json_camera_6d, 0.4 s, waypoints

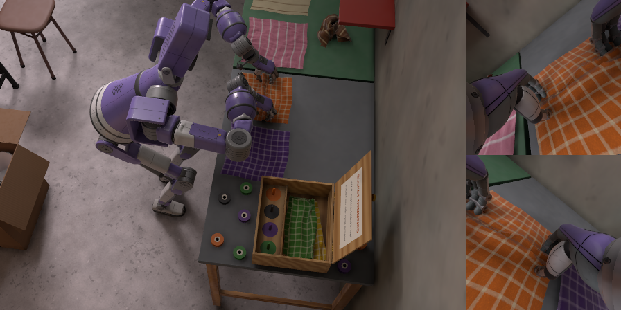R 127 -179 2153, 1 49 87, 99 11 -7, 32, tips 15 24 124, 21 68 125, 4 74 125, -13 69 122. L 143 -331 2239, 2 49 87, -99 -11 9, 29, tips 16 -28 123, 21 -72 125, 4 -71 125, -12 -68 122. Base. Camera 2583, -1 -49 -87
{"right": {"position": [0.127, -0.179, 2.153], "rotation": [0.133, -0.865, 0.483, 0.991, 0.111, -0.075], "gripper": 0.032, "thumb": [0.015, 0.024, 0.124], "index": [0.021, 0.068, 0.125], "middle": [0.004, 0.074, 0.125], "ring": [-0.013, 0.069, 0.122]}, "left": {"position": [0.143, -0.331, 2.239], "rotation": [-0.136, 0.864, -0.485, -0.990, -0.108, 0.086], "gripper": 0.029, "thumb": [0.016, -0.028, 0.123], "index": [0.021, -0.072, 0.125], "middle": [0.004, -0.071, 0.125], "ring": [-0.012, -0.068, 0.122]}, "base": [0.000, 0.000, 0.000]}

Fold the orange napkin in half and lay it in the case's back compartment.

{"right": {"position": [0.133, -0.176, 2.156], "rotation": [0.141, -0.860, 0.490, 0.990, 0.118, -0.077], "gripper": 0.019, "thumb": [0.016, 0.033, 0.122], "index": [0.021, 0.064, 0.124], "middle": [0.004, 0.069, 0.124], "ring": [-0.013, 0.066, 0.122]}, "left": {"position": [0.149, -0.329, 2.243], "rotation": [-0.136, 0.865, -0.483, -0.991, -0.116, 0.071], "gripper": 0.015, "thumb": [0.016, -0.035, 0.122], "index": [0.021, -0.064, 0.124], "middle": [0.004, -0.065, 0.124], "ring": [-0.012, -0.065, 0.122]}, "base": [0.000, 0.000, 0.000]}
